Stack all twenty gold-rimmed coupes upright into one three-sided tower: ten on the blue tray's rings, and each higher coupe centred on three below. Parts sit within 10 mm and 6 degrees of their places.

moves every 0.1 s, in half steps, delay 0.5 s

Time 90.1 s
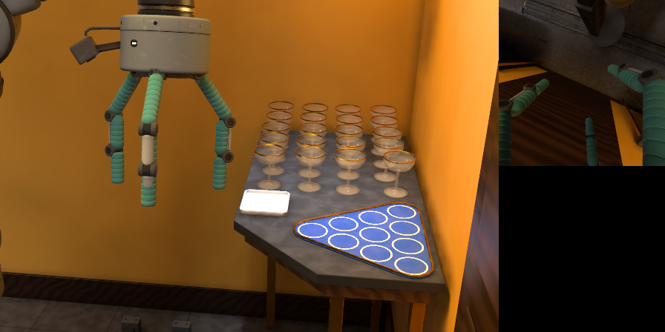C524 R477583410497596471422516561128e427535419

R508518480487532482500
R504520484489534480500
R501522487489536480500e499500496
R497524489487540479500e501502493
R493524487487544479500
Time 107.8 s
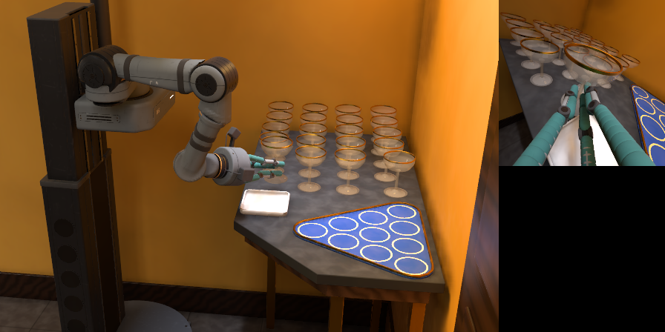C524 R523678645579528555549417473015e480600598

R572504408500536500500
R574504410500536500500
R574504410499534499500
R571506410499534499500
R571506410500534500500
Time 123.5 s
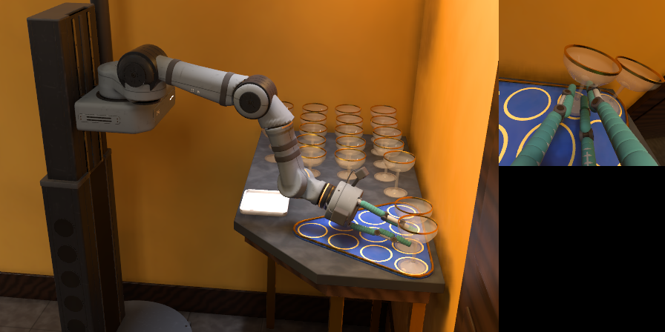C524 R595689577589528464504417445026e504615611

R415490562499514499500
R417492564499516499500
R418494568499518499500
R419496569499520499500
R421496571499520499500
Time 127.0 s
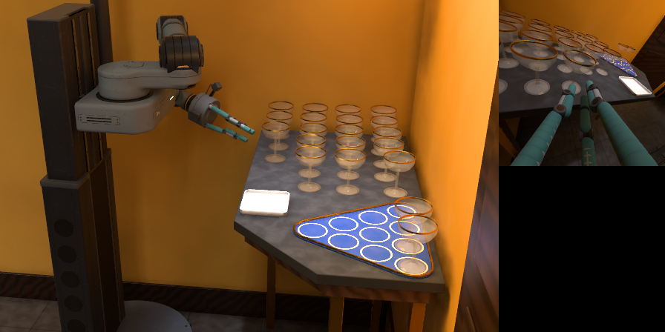C524 R500679721583528452496417445026e442604737

R528518489
R547530479
R555536473
R557534472
R552528473
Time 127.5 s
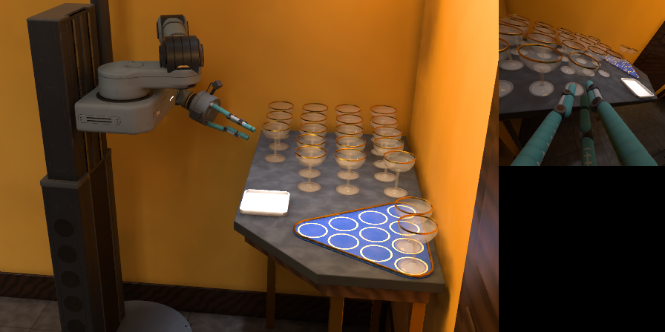C524 R501680721584528453496417445026e442604737

R542520477
R534514480
R524508487
R517504489
R508502494
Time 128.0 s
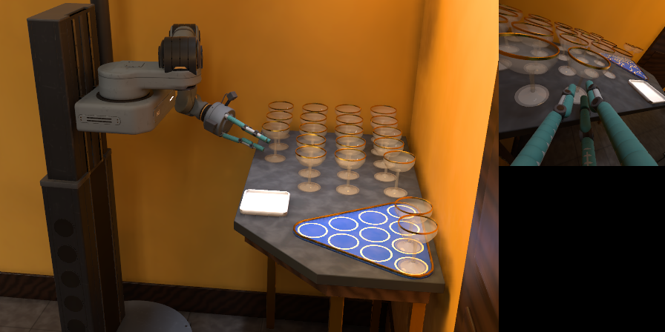C524 R515688714583527452496417445026e453611735

Re503504486
hold
hold
R500500500500500500485
hold
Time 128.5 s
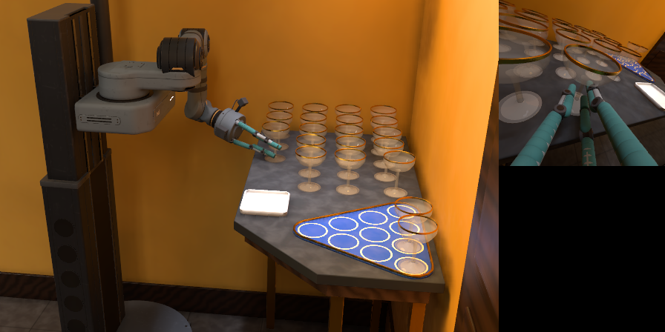C524 R521690711584528452496417445026e458613732

R500500500
hold
hold
hold
R500498500500500500494
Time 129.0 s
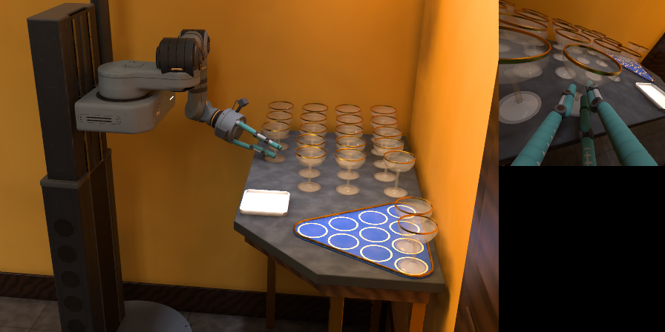C524 R521690711584528453496417445019e458613731

R500486497
R500472489
R496462462500506500500
R493458434499510499500
R493462408499514499500
R492472395499516499500
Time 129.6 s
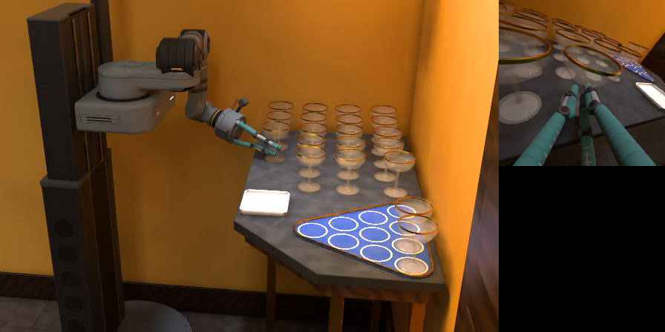C524 R521690711584528453496417445015e458612731

R492480390499518499500e518478462
R493484388499518499500
R497488387500516500500
R501492388500514500500
R509496390500512500500
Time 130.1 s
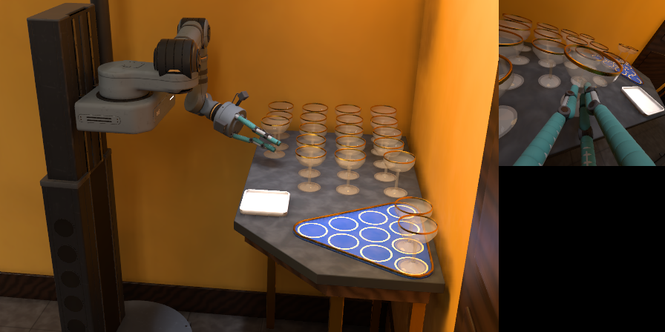C524 R520680695580528447492417445015e460601724

R517498393500508500500
R528498393
R540498398499500499500
R554502407499494499500e562504395
R567504417500488500500e554502370
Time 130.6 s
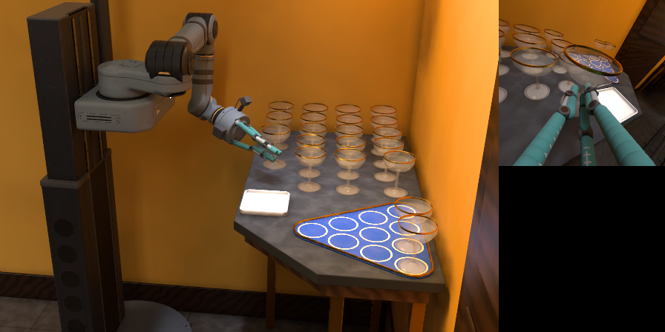C524 R519677664572528436485417446015e468598713

R576502421500482500500
R585500429500480500500
R591502438500480500500
R596502441500480500500
R598502442501482499500
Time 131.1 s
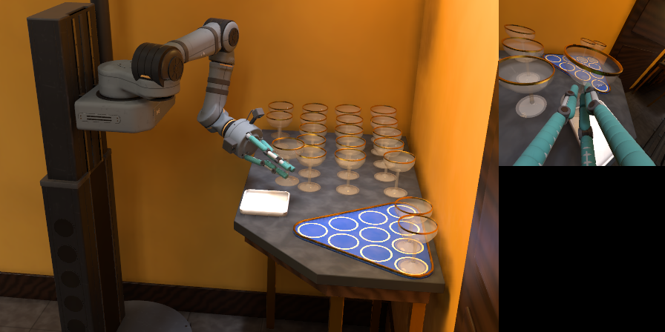C524 R530678637571528436484417447015e484599689

R599500446500482497500
R602502452499484499500
R603502456500484500500
R605500460500486500500
R602500463500488500500
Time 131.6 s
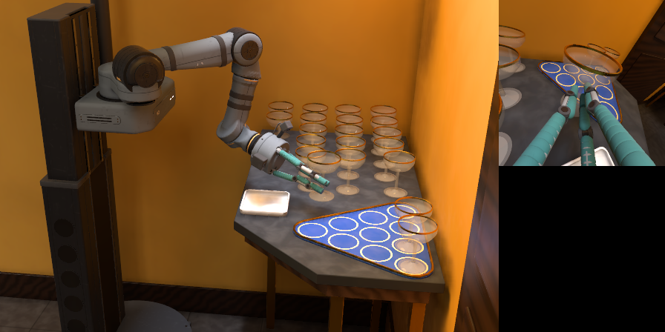C524 R554678618581528448494417445015e499599656

R591500469500490500500
R575500476500490500500
R557498483e490518470
R538496490500494500500
R520494497500496497500
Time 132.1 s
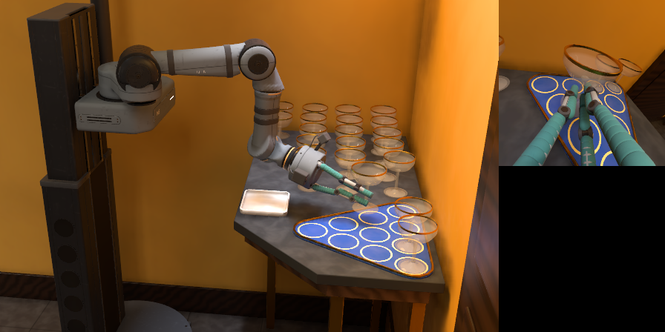C524 R580680605587528458500417445015e507602634

hold
hold
R501498504500500500500
hold
R503498500
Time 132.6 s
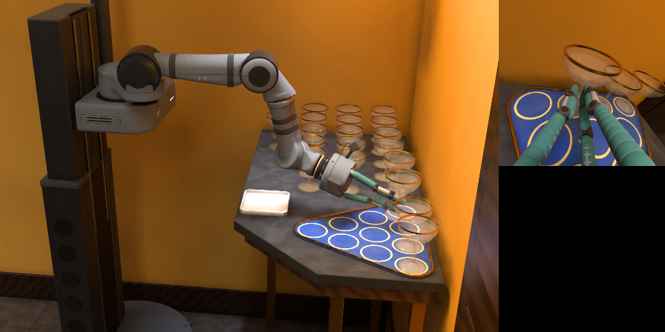C524 R596680599589528464504417445015e507606627

R508504497
R514512494
R514524494
R510530496
R504530499
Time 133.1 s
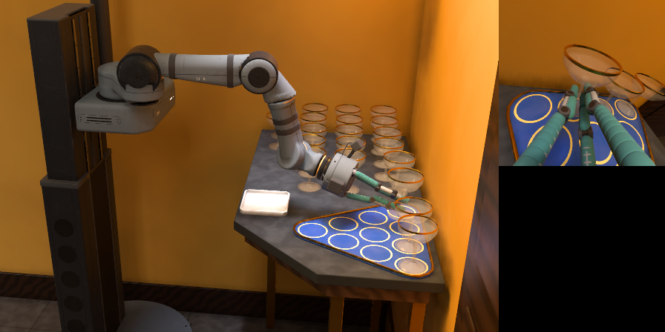C524 R596680599589528464503417445015e507606627

R500524500
R500516500
R500512500
hold
hold
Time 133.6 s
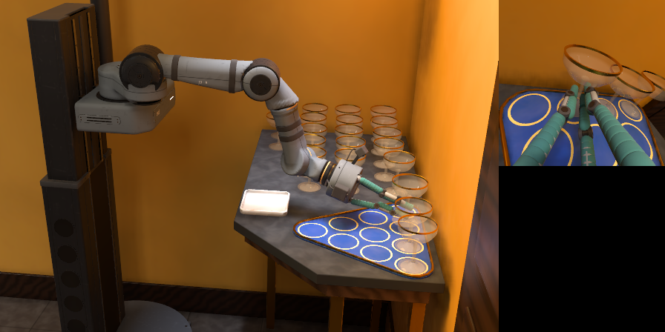C524 R599686598589527464503417445015e509613627

R499502501500500500510
hold
hold
R500500500
hold
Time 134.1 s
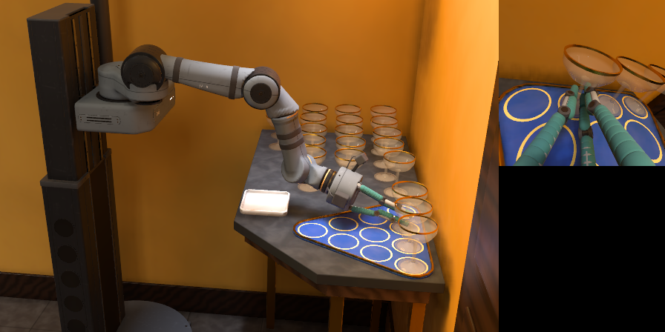C524 R600689598589527464503417445015e509615627

hold
R484496504
R465492513
R442486524
R424482528500502500500
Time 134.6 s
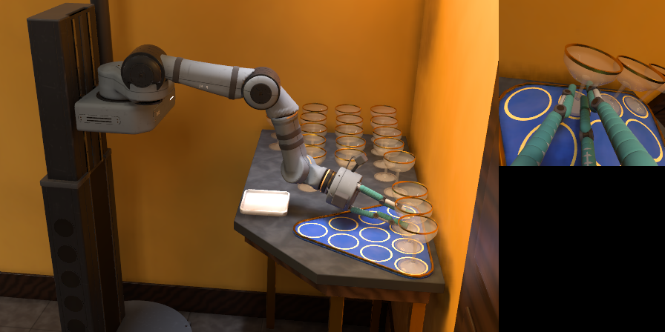C524 R599689598589527464503417445025e509616627

R408486530500504500500
R400490530500506500500
R397492530499510499500
R395494531499514499500
R395496534499518499500
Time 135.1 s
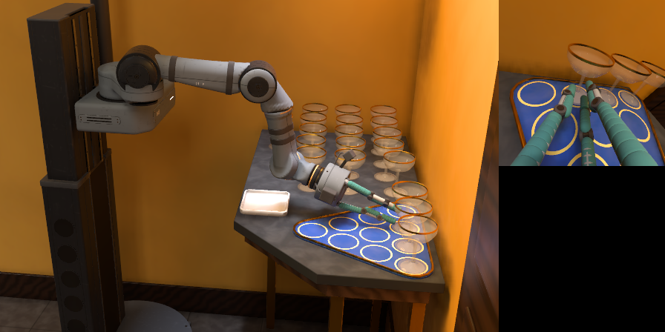C524 R588687603589528464503417445025e505610630

R397494538499520499500
R401494545499522499500
R404494551499524499500e448496612
R408494561500526500500
R412496568500526500500
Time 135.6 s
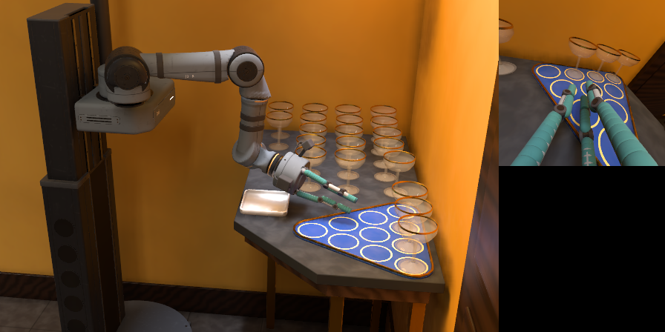C524 R560685611585528456498417444025e496605644

R422498578499524501500
R431500583499522501500
R438502590500516500500
R443502596500512500500
R450502600500506500500e448504581
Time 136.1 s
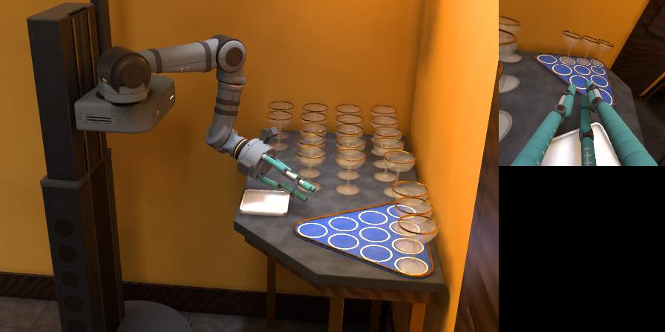C524 R532683628573528438486417446025e482604674

R458502605500500500500e452502579
R465502606500494500500e453502578
R469502610500490500500e455500576
R470504609500486500500e450502566
R472504610500482500500
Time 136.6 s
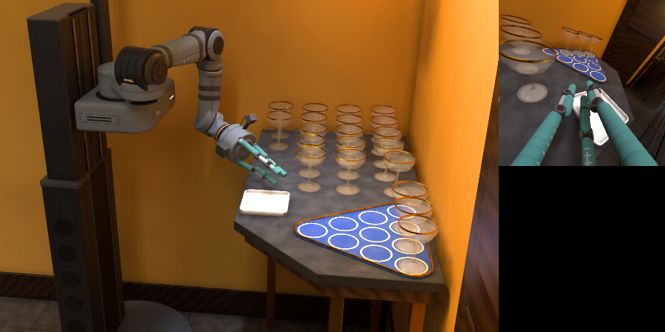C524 R518683651567527431480417448025e467604698

R472500607500480500500
R473500606500480500500e452500548
R476500609500478500500
R479500612500476500500
R482496609500476500500
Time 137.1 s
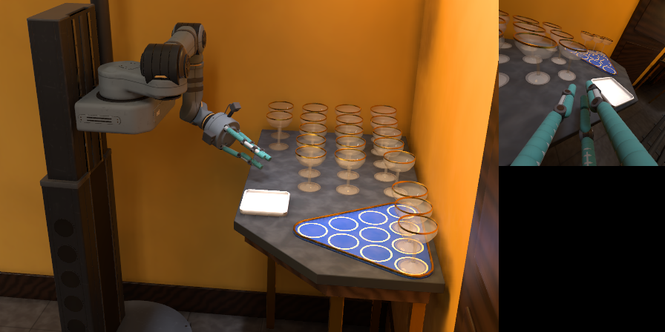C524 R508683683575527440487417446025e453605716

R484494609500476500500
R491492610500476500500
R497490607501476501500
R501488592501480501500
R504490575500482500500
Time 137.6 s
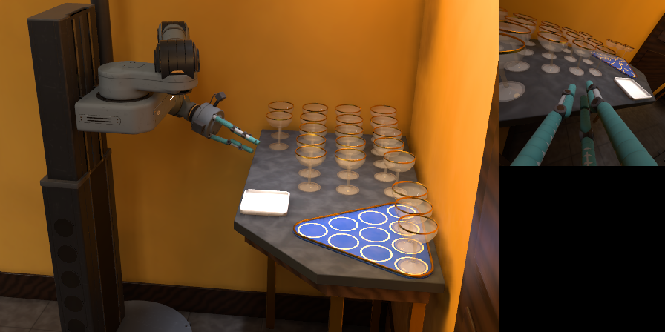C524 R503683709585527455497417445025e442606727

R506492557500486500500
R504494538500490500500
R501496518
hold
hold
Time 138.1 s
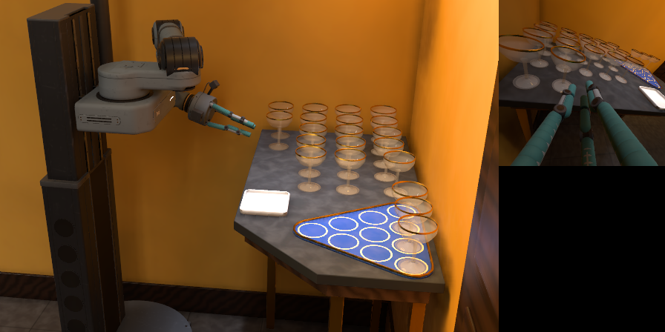C524 R502680735592527472508417445025e439606732

hold
R516508499
R533518496
R552530490
R562534489
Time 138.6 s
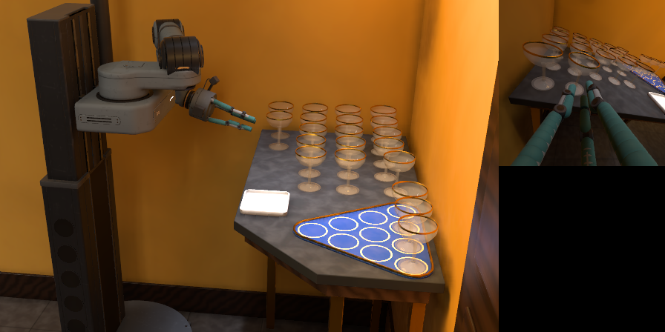C524 R502679741593527476510417446025e439606733

R561532487e547534476
R555528487
R547520487
R540516489
R528510494
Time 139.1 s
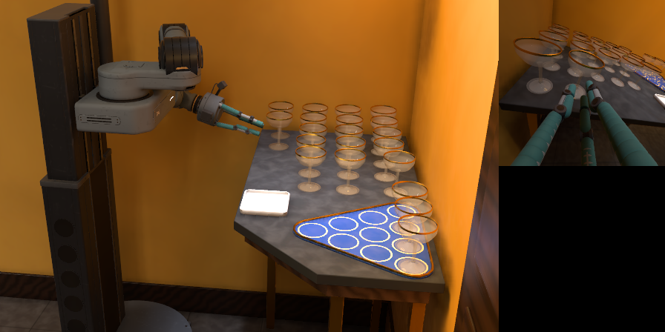C524 R512685739593527475510417446025e446611733

R518504496
R508502497
hold
R500500500
hold
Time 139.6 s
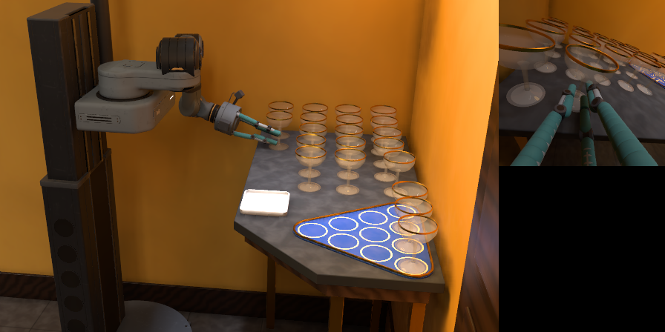C524 R524690736593527475510417446025e455617729

R500500500500500500485
hold
hold
hold
hold
hold
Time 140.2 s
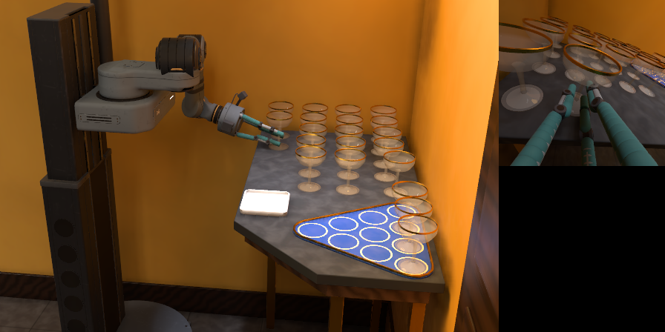C524 R525690736593527476510417446025e456617729

R500498500500500500494
R499484499
R497466494
R496446479
R496430456500500500500
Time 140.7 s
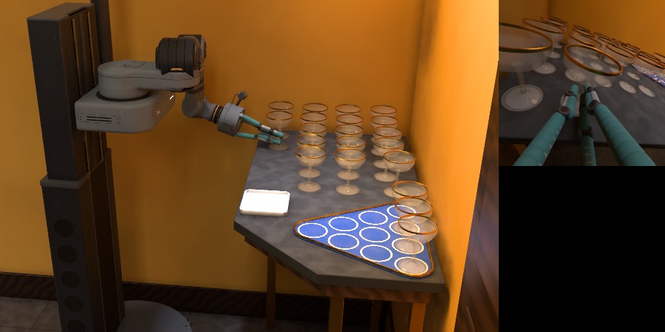C524 R525690736593527476510417446015e456617729

R496420439
R499418428500500497500
R506422421
R513426417499500499500
R523436412
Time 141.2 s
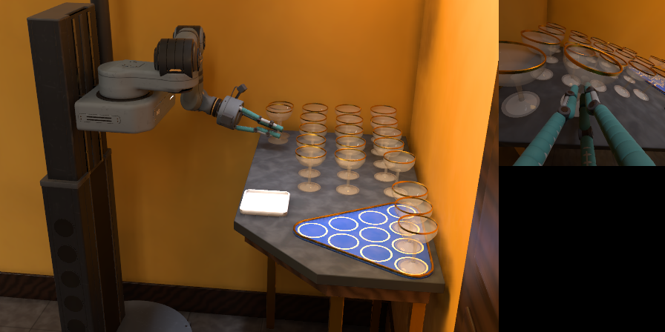C524 R524677729593528477512417445015e455604725

R534446410
R545458410
R554468410499500499500
R561478411
R567484411
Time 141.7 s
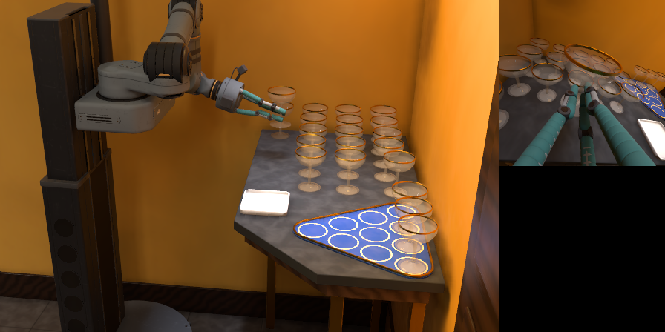C524 R527659710593528479513417445015e456582710

R568488412501498499500
R568492412
R568496412500498500500
R569498414
R569500417500498500500
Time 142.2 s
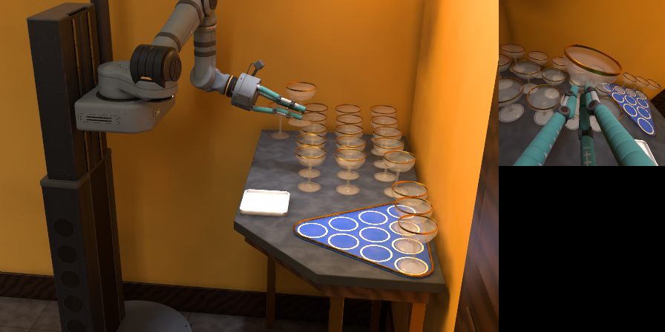C524 R544651683594528479512417446015e469573693

R569502417
R571508415500496500500
R571514418
R571522418500496500500
R571530421
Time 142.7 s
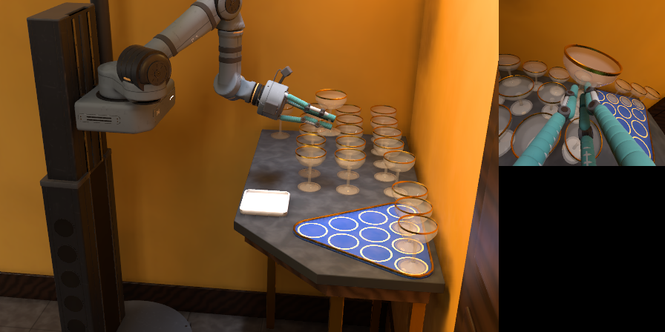C524 R561650662594528480513417446015e485572672

R568544427501496499500
R565556435501496499500
R559568443500494500500
R554574452
R545570463500496500500
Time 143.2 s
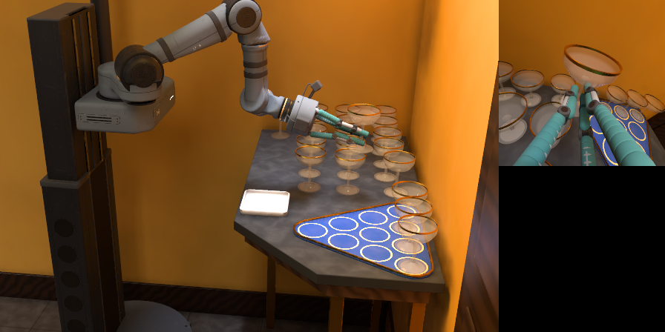C524 R580655639594528483515417447015e497578649

R535560473500496500500
R527544482500496500500
R517528489
R510514496
hold
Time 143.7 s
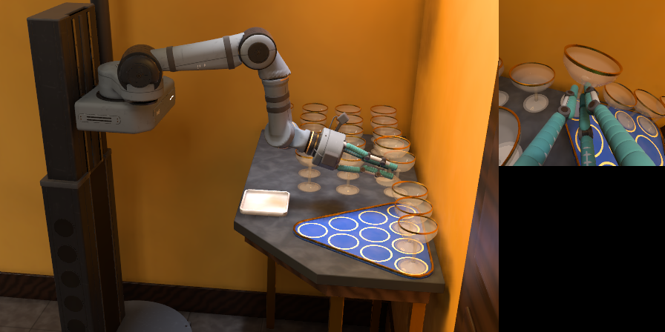C524 R595673624595527486516417447015e507597634

hold
hold
R508506500
R516514499
R516524499
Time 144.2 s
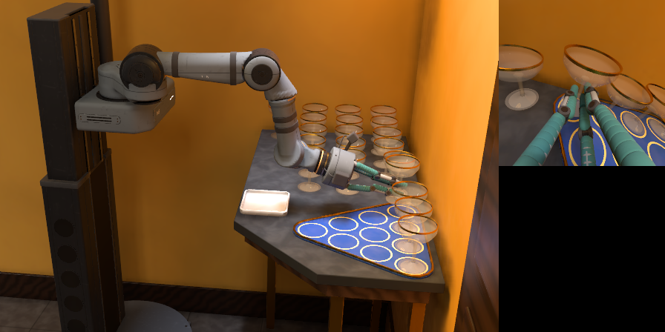C524 R599680621595527488517417447015e509605630

R510530499
R503528500
R500522500
R500516500
R500512500
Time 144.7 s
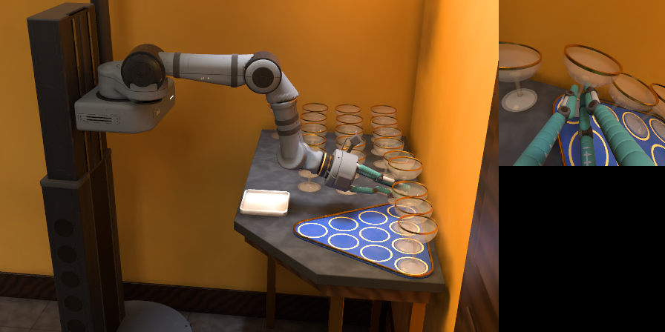C524 R602683620595527488517417447015e510608630

R500506500
hold
hold
R500502500500500500510
hold
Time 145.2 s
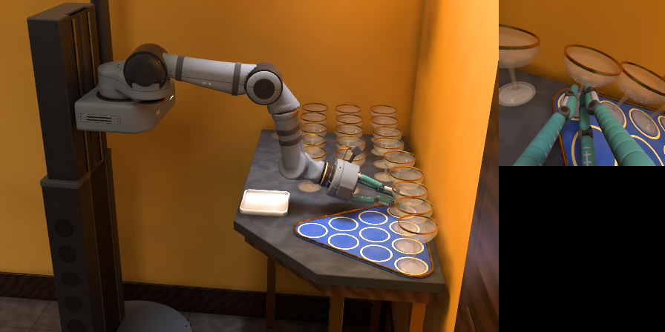C524 R603689620595527488517417447015e510614630

hold
R500500500
hold
hold
R484496501
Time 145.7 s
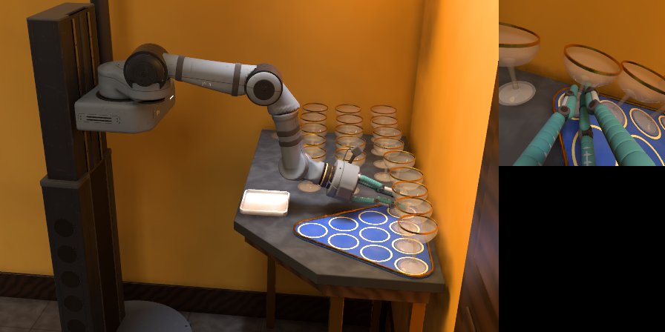C524 R602689620595527488517417448022e510614630

R465492504
R442486507
R426476508500498500500
R421458506500496500500
R421440503500494500500
R426426508500494500500
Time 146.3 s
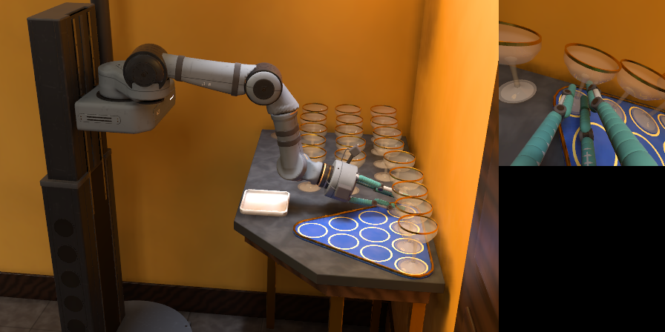C524 R599689621595527488517417448025e509613631

R434420516
R439422532
R443428548
R446438565500504497500
R450448575500508497500
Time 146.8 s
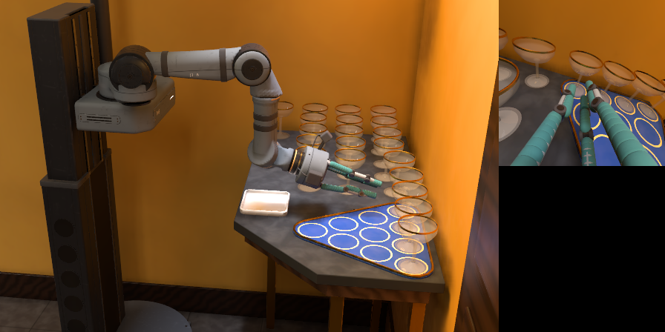C524 R576674623596528491520417448025e500597629

R452458585499510499500
R455468590499510499500
R456476595499508499500
R458482596500508500500
R459490598500508500500
